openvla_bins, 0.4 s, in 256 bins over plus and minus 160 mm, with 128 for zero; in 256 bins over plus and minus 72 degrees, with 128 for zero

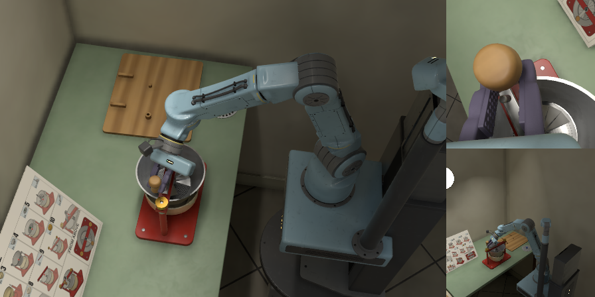R -171 85 1430, -39 91 10, -89 -40 22, 19. Base. Camera 1473, 4 -55 -84

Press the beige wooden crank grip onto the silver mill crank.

142 122 134 128 127 127 0 128 128 128
